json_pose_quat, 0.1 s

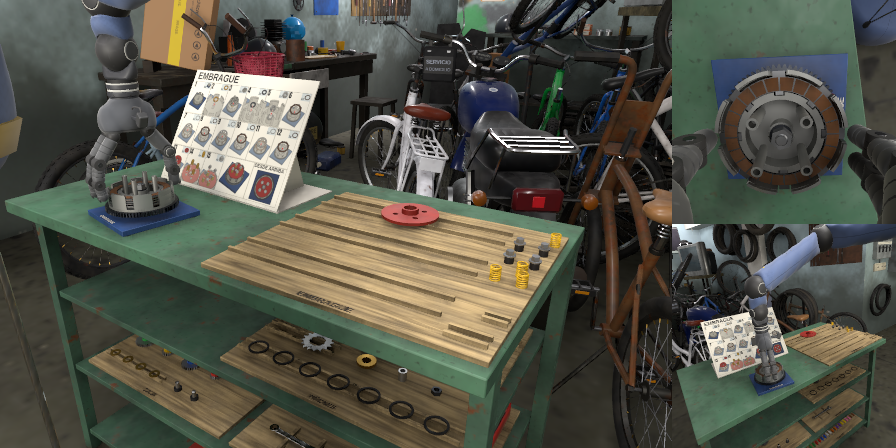R 747 162 74, 0 0 -100, -80 60 0, 136, tips 0 -81 178, 15 75 180, -15 80 178. Base. Camera -171 -511 403, 90 24 -37, 25 -97 0
{"arm": {"position": [0.747, 0.162, 0.074], "rotation": [0.000, -0.448, 0.894, -0.002], "gripper": 0.136, "thumb": [0.000, -0.081, 0.178], "index": [0.015, 0.075, 0.180], "middle": [-0.015, 0.080, 0.178]}, "base": [0.000, 0.000, 0.000]}

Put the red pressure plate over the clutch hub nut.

{"arm": {"position": [0.746, 0.162, 0.090], "gripper": 0.138, "thumb": [0.000, -0.082, 0.177], "index": [0.015, 0.079, 0.179]}}
